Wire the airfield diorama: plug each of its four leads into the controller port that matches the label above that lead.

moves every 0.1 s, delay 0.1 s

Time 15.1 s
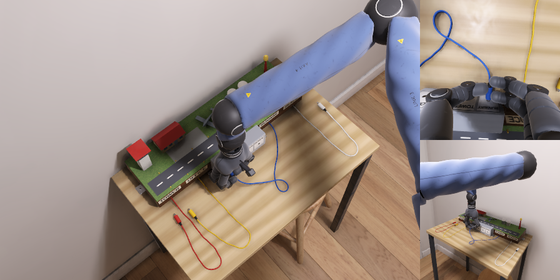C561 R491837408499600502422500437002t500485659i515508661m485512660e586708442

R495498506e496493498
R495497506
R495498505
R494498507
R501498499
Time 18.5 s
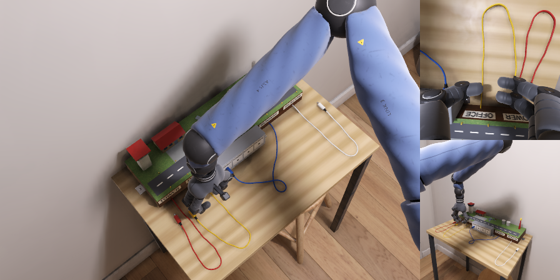C561 R471832385500600502423501437024t500476659i515523660m485522660e550682424

R474514474
R482514482
R491511489
R497506494
R500502498
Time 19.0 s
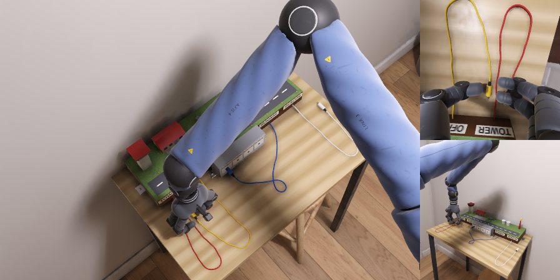C561 R463839376501600500423501437024t500476659i515523660m485522660e536683417

R500499499
hold
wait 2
Rt500506500i500496500m500495500
R501500501i500495500
R500501503500502500500i500495500
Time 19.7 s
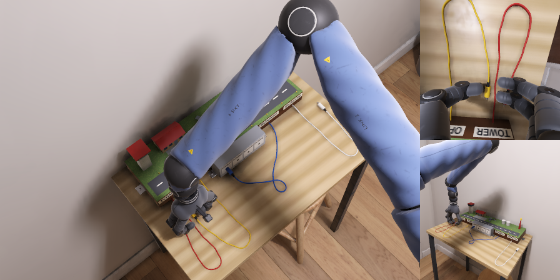C561 R462839376500600500423500437020t500478659i515521660m485520660e537683418

R500502504t500501499i500499499m500499499
R501502503500502501500t500499500i500499500m500499500
R501503502t500499499m500498499
R501504500t500502499i500497499m500496499
R501504499t500501500i500499500m500499500
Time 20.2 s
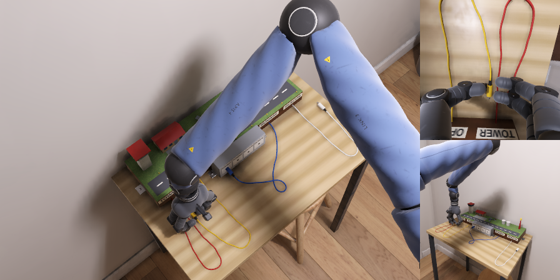C561 R462841378500600500421500439014t500481658i515518660m485517660e537685419

R501504499t500501500i500499500m500499500
R501504500t500500501i500500501m500502501
R501504500
R500504499
R501498499
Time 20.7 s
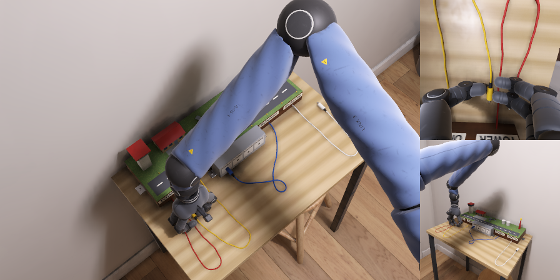C561 R462844378499600500421499439012t500482658i515517660m485515659e536686419

hold
hold
hold
hold
hold
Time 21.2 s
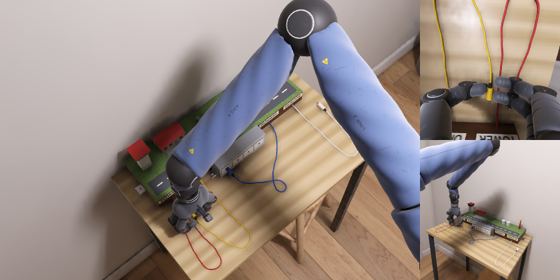C561 R462843378499600500421499439013t500482658i515517660m485517660e536686419

R500496500t500505500i500495500m500495500
R500494501
R500495500i500495500m500495500
Rt500504500i500495500m500495500
Rt500499500i500495500m500500499
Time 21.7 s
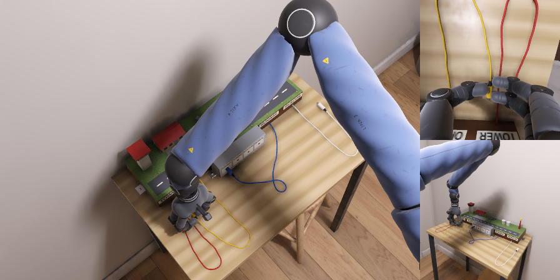C561 R462842378500600500421499439004t500486659i515512660m485513660e536685419

Ri500499500m500499500
Rt500502498i500499499m500497498
Ri500499499m500496499
Rt500504499
R501498499t500503499i500499499
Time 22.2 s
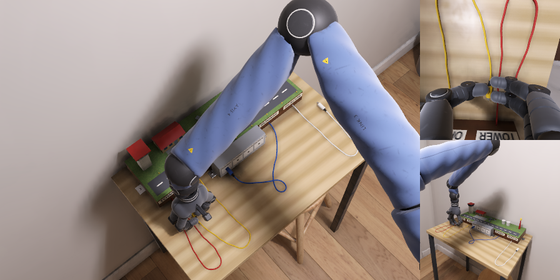C561 R462842378500600500421500439001t500486658i515509660m485512660e536685419

hold
Rm500497499
Rt500501500i500499500
hold
Rt500501500
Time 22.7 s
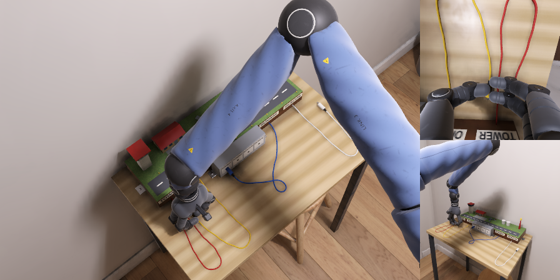C561 R462842378500600500421500439000t500489657i515508659m485509659e536685419

Rm500498500
Rt500501500i500499500
Rt500501500
Rt500502499i500498499m500498499
Rt500502499i500498499
